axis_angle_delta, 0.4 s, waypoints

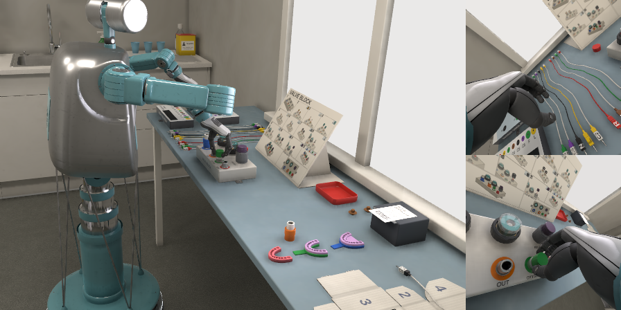R 439 -135 87, 0 1 -100, 76 -65 -1, 22, tips 14 28 124, 25 65 125, 6 65 125. L 453 308 165, 0 0 -100, -100 0 0, 34, tips 15 -22 124, 24 -72 125, 6 -71 125. Base. Camera -139 -1689 716, 35 86 -36, 93 -36 3

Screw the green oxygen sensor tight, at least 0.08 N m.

right position: 0.0 0.0 0.0; rotation: -0.05 -0.01 -1.00 19.5; gripper: 0.7; thumb: 0.4 2.0 -0.6; index: -0.3 -1.0 -0.3; middle: 0.1 -0.8 -0.4
left position: 0.0 0.0 0.0; rotation: -0.93 -0.30 -0.20 0.1; gripper: 3.4; thumb: 0.0 0.1 0.0; index: 0.0 0.0 0.0; middle: 0.0 0.0 0.0
base: 0.0 0.0 0.0
